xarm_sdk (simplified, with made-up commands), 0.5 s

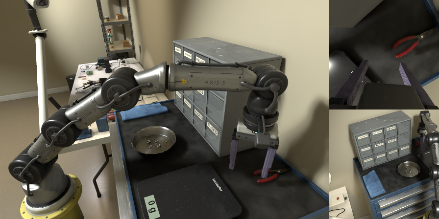R 543 -225 52, 0 0 -100, 74 -68 0, 66. Camera 248 -502 435, 25 84 -49, 95 -31 -5
arm.set_servo_cartesian([543.3, -225.2, 52.2, 180.0, 0.0, 47.5])
arm.set_gripper_position(702)

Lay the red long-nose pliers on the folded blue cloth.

arm.set_servo_cartesian([563.2, -226.9, 46.4, 179.1, -2.2, 30.6])
